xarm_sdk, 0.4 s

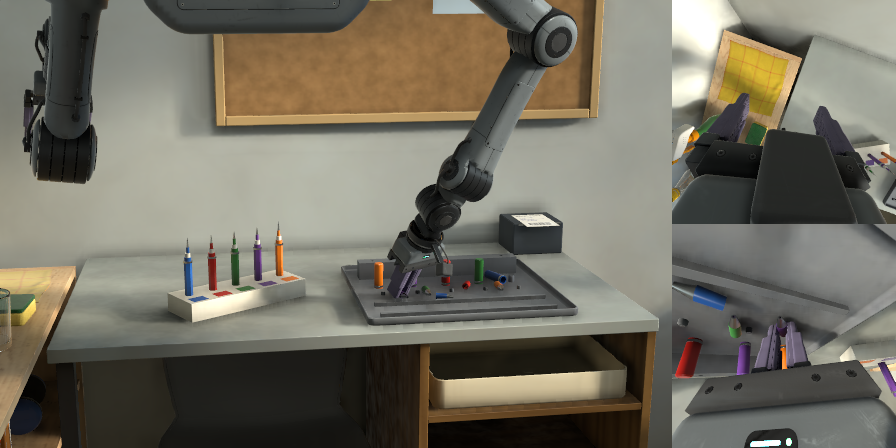R 327 -288 22, 43 26 -87, -52 86 0, 13. L 466 368 326, 40 19 -90, 17 -98 -12, 94. Base. Camera -1459 81 579, 96 -13 -23, -14 -99 0
right.set_servo_cartesian([327.4, -287.5, 21.6, -180.0, 30.0, -148.8])
right.set_gripper_position(113)
left.set_servo_cartesian([466.1, 368.2, 326.1, -172.1, -25.1, 6.6])
left.set_gripper_position(850)
base.move(0.0, 0.0, 0.0)

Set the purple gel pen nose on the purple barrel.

right.set_servo_cartesian([327.5, -286.7, 37.6, -179.6, 30.4, -147.7])
right.set_gripper_position(74)
left.set_servo_cartesian([466.2, 368.1, 326.2, -172.0, -25.1, 6.5])
base.move(0.0, 0.1, 0.0)
